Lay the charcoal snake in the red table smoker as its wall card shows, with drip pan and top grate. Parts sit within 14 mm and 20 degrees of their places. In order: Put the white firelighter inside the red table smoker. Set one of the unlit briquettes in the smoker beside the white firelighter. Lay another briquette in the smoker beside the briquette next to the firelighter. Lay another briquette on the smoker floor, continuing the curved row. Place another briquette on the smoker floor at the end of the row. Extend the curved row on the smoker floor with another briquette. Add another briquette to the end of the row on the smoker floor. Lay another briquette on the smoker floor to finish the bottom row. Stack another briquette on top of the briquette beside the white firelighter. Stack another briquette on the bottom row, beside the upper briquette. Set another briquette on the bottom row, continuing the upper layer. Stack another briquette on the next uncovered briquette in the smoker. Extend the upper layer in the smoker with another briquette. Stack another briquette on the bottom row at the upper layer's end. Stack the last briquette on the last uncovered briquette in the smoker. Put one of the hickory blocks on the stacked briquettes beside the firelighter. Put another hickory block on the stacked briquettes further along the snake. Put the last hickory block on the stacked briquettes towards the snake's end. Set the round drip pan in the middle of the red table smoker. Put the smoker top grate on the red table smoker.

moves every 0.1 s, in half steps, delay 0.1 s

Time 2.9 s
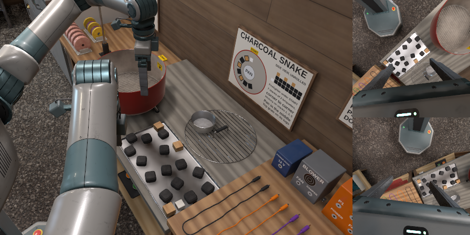C544 R466648360500600500501500600128e470596281 L480656456500600501501499600128e418606515

hold
hold
hold
hold
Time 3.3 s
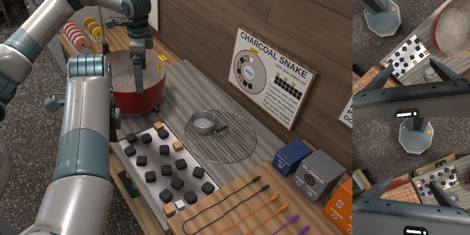C544 R462648360501600500499500600128e469597280 L474656456501600500499500600128e416605514

hold
hold
hold
hold
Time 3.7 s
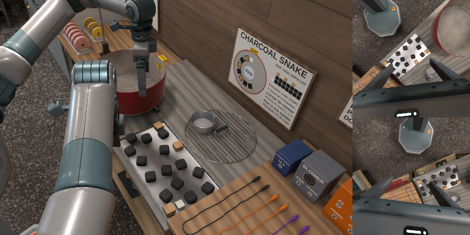C544 R465649359500600500500500600128e469598280 L478657455500600500500500600128e417606513

hold
hold
R498502495 L506516487500498500500 B500500499
R496504494 L514536478
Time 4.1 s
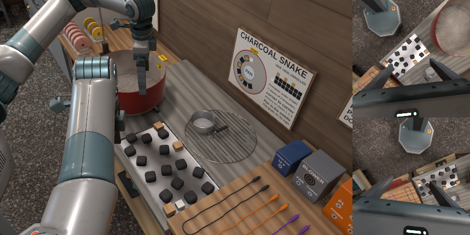C544 R464648361500600500499500600128e469597281 L477657457500600500499500600128e416606514

R491504490 L529566460500492500500
R487504481 L538586445500490500500
R479502473 L542600429500484500500
R475502467 L543608423500482500500e576498453
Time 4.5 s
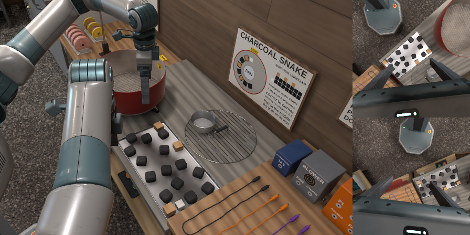C544 R462649358500600500499500600128e469597278 L481667450500600501495499600128e425607510

R474502469 L544612421498482499500e579498445
R474502469 L544612421498482499500e583508441
R474502469 L546612420498480499500e585514437
R474502471 L546614420498480499460e587520432
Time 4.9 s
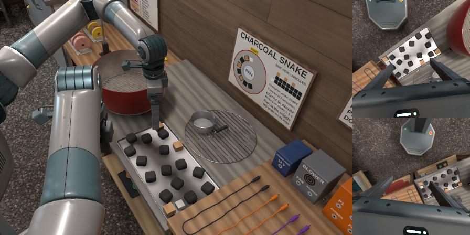C544 R458649353500600500500500600128e467597273 L487683438499600501486499599128e435609504

R474502469 L546614420498480499460e588524425
R474502469 L545614419498480499460e585528422
R474502469 L545614419499480497460
R477502472 L545614417499480497475
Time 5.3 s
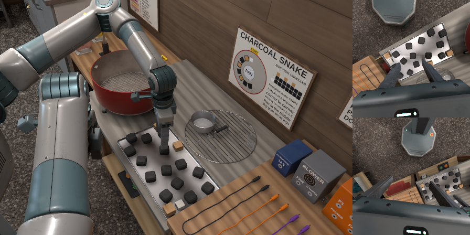C544 R453649346500600500500500600128e465596267 L495703423499600501473499596054e452616490

R481502478 L545612417499482497500
R489502486 L547612418499480497500
R494502493 L546614420498480499500e566548405
L545614419498480499500
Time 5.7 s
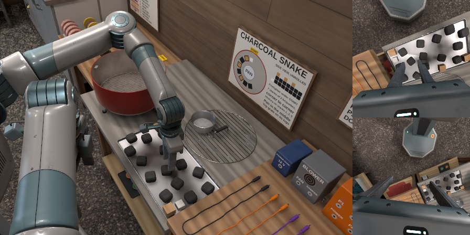C544 R450649342500600500500500600128e464596264 L502721409499600501463499593043e464626476

L544610421499482497500
L543604423499484497500
L537588437499488497500
L527568453
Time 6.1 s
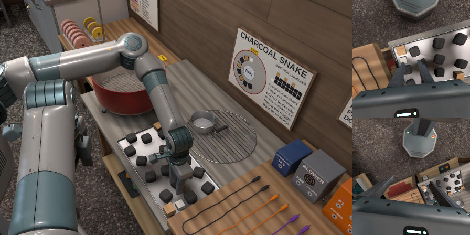C544 R450649342500600500500500600128e464596264 L508737397499600501455499589043e471634465

L518540473
hold
hold
hold
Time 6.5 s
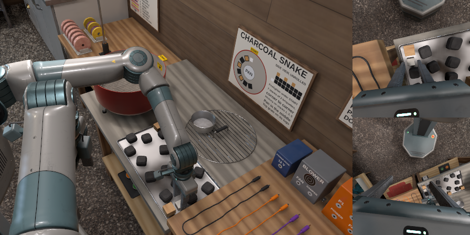C544 R450649342500600500500500600128e464596264 L512745391500600500452500588043e474641458

hold
hold
hold
L504506502
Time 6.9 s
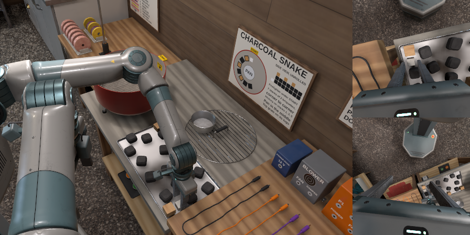C544 R449649342500600500499500600128e464596264 L511745391500600500452500588043e473641458

R507506503 L505510502
hold
hold
hold
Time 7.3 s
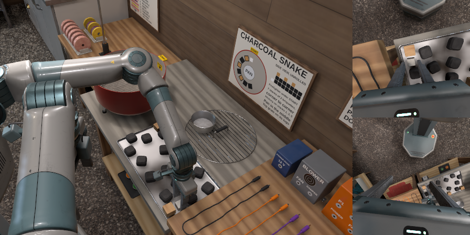C544 R450649342500600500499500600128e464597264 L512746391500600500452500588043e474642458

R503502503
hold
hold
L502522501500498500500
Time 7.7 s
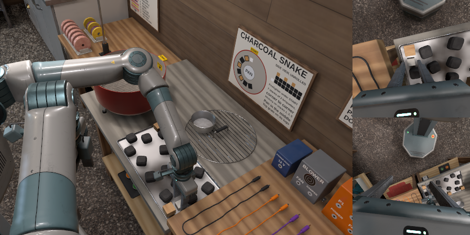C544 R450649342500600500500500600128e464597264 L512746391500600500452500588043e474642458

L503538499e507510479
L502544501e509514475
L504536500e507508479
L504522502e505498485
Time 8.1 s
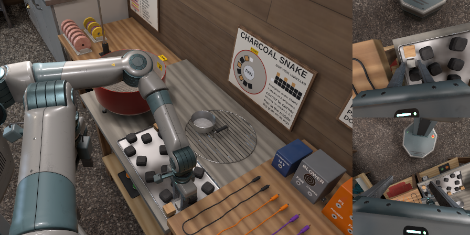C544 R450649342500600500499500600128e464597264 L512751391500600500451500587043e474645456

L502514501
hold
hold
hold
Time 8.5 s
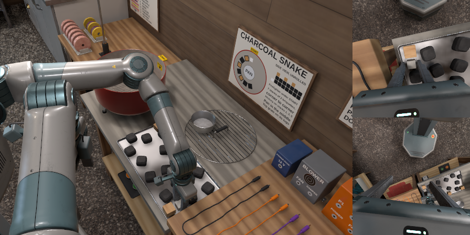C544 R450649342500600500500500600128e464596264 L512752391500600500451500587043e474645456

L504502502500500500477
hold
hold
L502504501
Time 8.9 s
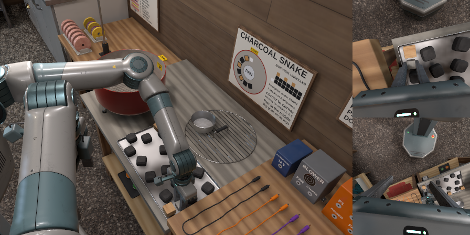C544 R450649342500600500499500600128e464596264 L512752391500600500451500587029e474645456

L502502501
L501486503
L501464507
L499430517
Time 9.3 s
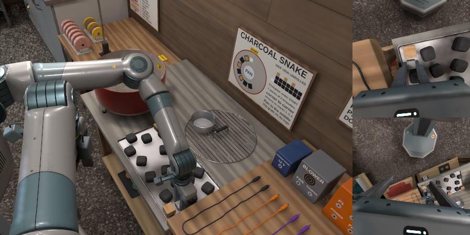C544 R450649342500600500499500600128e464596264 L512752391500600500451500587029e474645456

L493406532499500502500
L488390552e480416550
L480390570e470414563
L476398588e458416575
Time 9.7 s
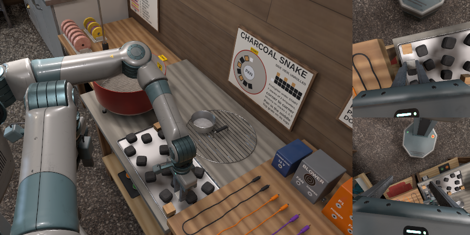C544 R450649342500600500500500600128e464596264 L510735396501600500451500587029e470632466

L471408599e447424584
L469420609499498502500
L467428614
L466436621501496503500
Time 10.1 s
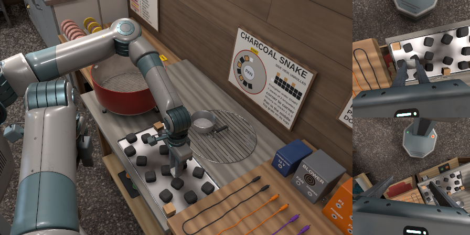C544 R450649342500600500499500600128e464597264 L505719413501600500451501587029e459623483

L466442625501496503500
L466450627501496503500e417464584
L465454629
L464460631501496503500
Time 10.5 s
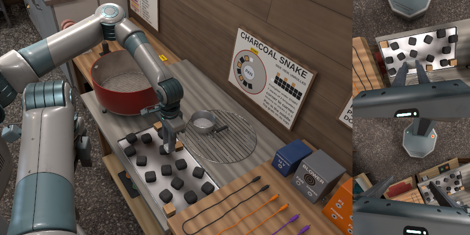C544 R449649342500600500499500600128e464597264 L499710430501600500449500586029e448620495

L466462631
L465466633502496501500
L465468633e397496568
L462472634500496500500e399498560
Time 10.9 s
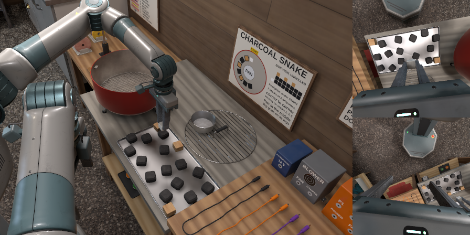C544 R450649342500600500499500600128e464597264 L493702454500600500447500585029e429620511

L462474634
L462476634501496503500
L464480635502496501500
L466484636502496501500
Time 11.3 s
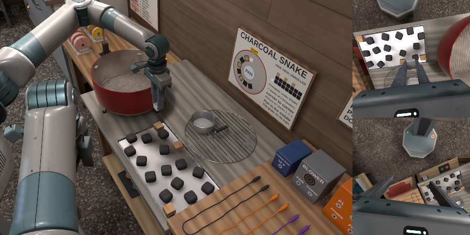C544 R450649342500600500499500600128e464597263 L487698474500600499446501584029e417621518

L467490639
L467494639501496503500e417524529
L468502641e421522524
L471510640502496501500
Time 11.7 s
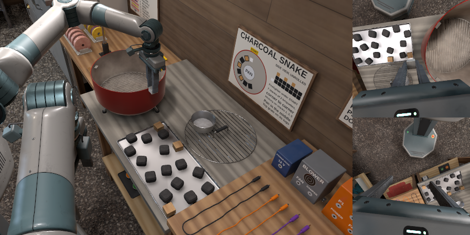C544 R450649342500600500499500600128e464597263 L481695496500600500444501583029e403626524

L473520639502496501500
L474532637
L478546634500496500500
L483564628
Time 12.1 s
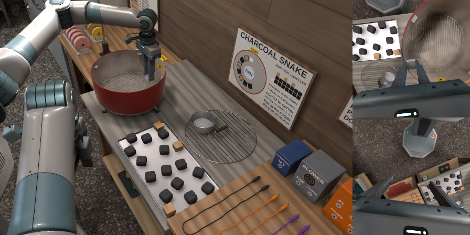C544 R450649342500600500499500600128e464597263 L476697519500600500442500582029e394630527

L488580621
L492594612502498501500
L495602605
L497606595
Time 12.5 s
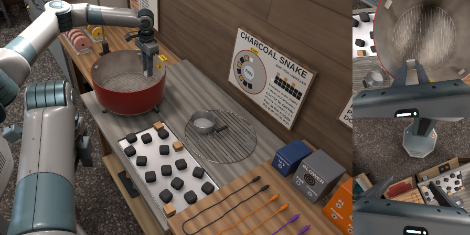C544 R450649342500600500499500600128e464597263 L473708539500600499441501581029e393634527

L498606589
L500600574
L501590562
L504574541
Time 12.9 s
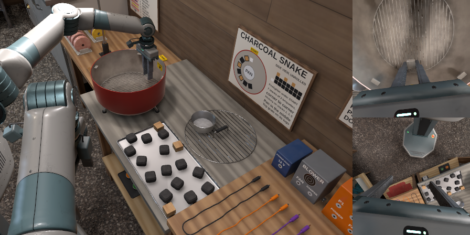C544 R450649342500600500499500600128e464597263 L472726555500600499441500581029e401637526

L503558528
L504536515
L502520510
hold
